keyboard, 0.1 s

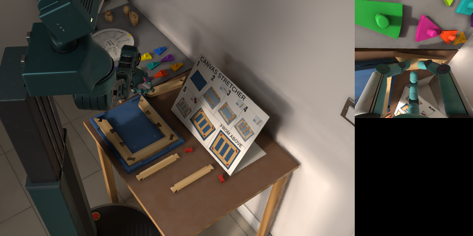R -124 1419 1371, 53 83 18, 78 -56 27, 20, tips 0 -18 152, 16 9 152, -16 9 153. Base. Camera 1457, 0 76 64, 100 0 0

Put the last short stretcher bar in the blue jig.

> z3 thumb 0 -1 0
